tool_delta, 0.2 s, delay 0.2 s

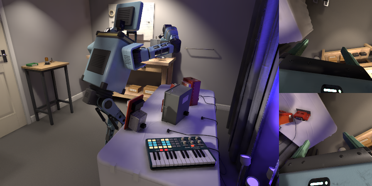R 265 195 1702, 0 100 0, -72 0 69, 110. L -84 119 1901, 0 100 0, -72 0 70, 110. Base. Camera 597, 1 36 93, 100 -1 0

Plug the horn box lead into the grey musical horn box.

R500501500500500580500 L500500500 B500500500
